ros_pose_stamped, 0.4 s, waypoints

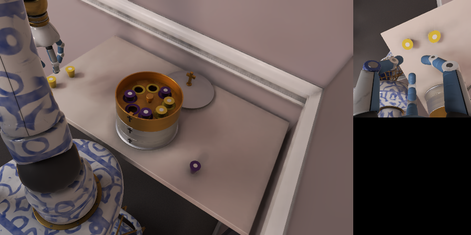R 329 333 115, 0 0 -100, 62 -78 0, 43, tips 0 -29 146, 26 15 146, -25 14 146. Base. Camera -44 -277 664, 60 23 -77, 51 -85 14
pose: {position: {x: 0.3294, y: 0.3329, z: 0.1149}, orientation: {x: 0.944, y: 0.331, z: 0.001, w: 0.001}}
gripper: {position: 0.0426}
thumb: {thumb_x: 0.0000, thumb_y: -0.0293, thumb_z: 0.1462}
index: {index_x: 0.0256, index_y: 0.0149, index_z: 0.1461}
middle: {middle_x: -0.0252, middle_y: 0.0144, middle_z: 0.1463}
base: {forward: 0.0000, left: 0.0000, turn_left: 0.000}

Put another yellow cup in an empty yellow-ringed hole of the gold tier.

pose: {position: {x: 0.3267, y: 0.3594, z: 0.0618}, orientation: {x: 0.964, y: 0.266, z: 0.005, w: -0.001}}
gripper: {position: 0.0424}
index: {index_x: 0.0256, index_y: 0.0151, index_z: 0.1461}
middle: {middle_x: -0.0245, middle_y: 0.0139, middle_z: 0.1462}
